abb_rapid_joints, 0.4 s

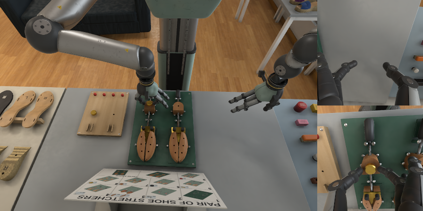R joints 78 31 -116 126 -69 -27 90, 310 -132 64, 0 0 -100, -4 100 0, 33, tips 0 -26 145, 23 91 138, 0 25 146, -23 84 142. L joints 100 67 -124 126 -67 -11 58, 373 325 137, 0 0 -100, -2 100 0, 62, tips 0 41 145, 23 -102 129, 0 -39 146, -23 -102 129. Torso joints 902. Base. Camera 814 -42 775, -57 -5 -82, -5 100 -2
T_ROB_R: MoveAbsJ [77.5,31.1,-116.0,126.1,-69.2,-27.4,90.3], vmax, fine, tool0;
T_ROB_R: g_MoveTo 33.5;
T_ROB_R: Set_thumb [0.0,-26.4,144.5];
T_ROB_R: Set_index [23.0,90.9,138.3];
T_ROB_R: Set_middle [0.0,24.8,146.3];
T_ROB_R: Set_ring [-23.0,84.4,142.1];
T_ROB_L: MoveAbsJ [99.6,66.6,-123.9,126.5,-67.1,-11.4,57.5], vmax, fine, tool0;
T_ROB_L: g_MoveTo 61.9;
T_ROB_L: Set_thumb [0.0,40.6,144.9];
T_ROB_L: Set_index [23.0,-102.3,129.5];
T_ROB_L: Set_middle [0.0,-39.0,146.5];
T_ROB_L: Set_ring [-23.0,-102.2,129.5];
Set_torso [902.0];
Set_base [0.0,0.0,0.0];

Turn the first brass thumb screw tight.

T_ROB_R: MoveAbsJ [80.8,29.9,-120.1,126.7,-65.4,-27.0,39.1], vmax, fine, tool0;
T_ROB_R: g_MoveTo 34.8;
T_ROB_R: Set_thumb [0.0,-27.0,144.4];
T_ROB_R: Set_index [23.0,102.2,129.9];
T_ROB_R: Set_middle [0.0,25.1,146.2];
T_ROB_R: Set_ring [-23.0,102.2,129.6];
T_ROB_L: g_MoveTo 62.6;
T_ROB_L: Set_thumb [0.0,41.0,144.9];
T_ROB_L: Set_index [23.0,-102.5,129.4];
T_ROB_L: Set_middle [0.0,-39.2,146.5];
T_ROB_L: Set_ring [-23.0,-101.8,129.9];
